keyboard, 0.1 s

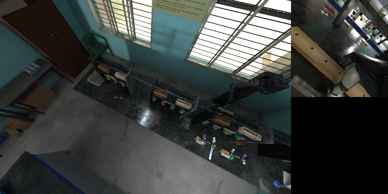R 1346 1678 465, 0 100 0, -45 0 -89, 67, tips 13 -1 104, 18 79 105, 3 78 105, -10 77 102, -24 80 90. Base. Camera 1694, -1 92 39, 100 1 0

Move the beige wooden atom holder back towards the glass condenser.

> r1 x1 thumb 0 1 0
